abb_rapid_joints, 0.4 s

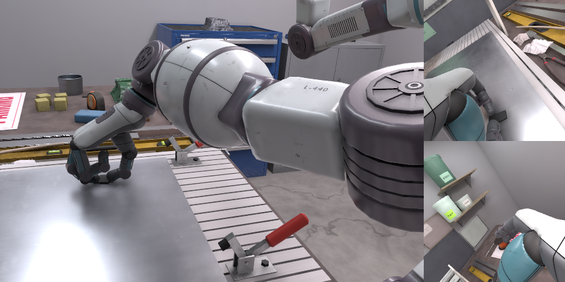R joints 33 66 66 142 67 -102 107, 443 -506 572, 85 34 -39, 38 -93 1, 119, tips 21 -14 152, 30 130 154, 6 130 155. L joints 98 -2 -85 75 32 -83 82, 776 -281 4, -1 -1 -100, -100 -6 1, 3, tips 24 -40 133, 27 -72 135, 9 -55 80. Torso joints 409. Camera 785 375 354, -31 -88 -37, -95 31 5
T_ROB_R: MoveAbsJ [32.8,65.8,65.8,141.8,66.7,-102.3,107.4], vmax, fine, tool0;
T_ROB_R: g_MoveTo 119.0;
T_ROB_R: Set_thumb [21.3,-13.5,151.9];
T_ROB_R: Set_index [30.0,129.6,153.6];
T_ROB_R: Set_middle [5.7,130.2,154.5];
T_ROB_L: MoveAbsJ [98.3,-2.4,-85.4,74.6,32.1,-83.2,82.3], vmax, fine, tool0;
T_ROB_L: g_MoveTo 2.9;
T_ROB_L: Set_thumb [23.9,-40.1,132.8];
T_ROB_L: Set_index [26.9,-72.0,135.0];
T_ROB_L: Set_middle [8.7,-54.7,80.0];
Set_torso [409.2];

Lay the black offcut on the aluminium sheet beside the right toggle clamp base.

T_ROB_R: MoveAbsJ [32.7,65.8,65.8,141.9,66.6,-102.3,107.4], vmax, fine, tool0;
T_ROB_L: MoveAbsJ [100.6,-1.6,-84.5,77.2,34.5,-83.7,79.6], vmax, fine, tool0;
T_ROB_L: g_MoveTo 0.0;
T_ROB_L: Set_thumb [24.3,-45.5,130.8];
T_ROB_L: Set_index [27.4,-66.7,132.5];
T_ROB_L: Set_middle [8.7,-55.5,78.3];
